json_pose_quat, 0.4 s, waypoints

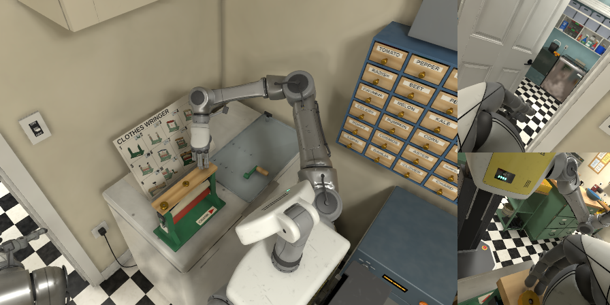R 531 -166 248, 0 0 -100, -65 76 0, 32, tips 15 27 134, 26 75 135, 7 74 136, -11 44 70. L 605 421 377, 62 -65 -44, -69 -72 7, 104, tips 9 10 133, 25 -112 135, 6 -113 135, -11 -113 131. Base. Camera -74 335 1124, 47 -49 -73, -71 -70 1
{"right": {"position": [0.531, -0.166, 0.248], "rotation": [0.001, 0.344, -0.939, -0.001], "gripper": 0.032, "thumb": [0.015, 0.027, 0.134], "index": [0.026, 0.075, 0.135], "middle": [0.007, 0.074, 0.136], "ring": [-0.011, 0.044, 0.070]}, "left": {"position": [0.605, 0.421, 0.377], "rotation": [0.226, 0.793, -0.301, 0.479], "gripper": 0.104, "thumb": [0.009, 0.010, 0.133], "index": [0.025, -0.112, 0.135], "middle": [0.006, -0.113, 0.135], "ring": [-0.011, -0.113, 0.131]}, "base": [0.000, 0.000, 0.000]}

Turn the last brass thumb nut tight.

{"right": {"position": [0.531, -0.165, 0.247], "rotation": [0.002, 0.309, -0.951, 0.000], "gripper": 0.021, "thumb": [0.016, 0.031, 0.134], "index": [0.026, 0.067, 0.135], "middle": [0.007, 0.068, 0.136], "ring": [-0.011, 0.043, 0.072]}, "left": {"position": [0.606, 0.421, 0.376], "rotation": [0.225, 0.793, -0.302, 0.478]}, "base": [0.000, 0.000, 0.001]}
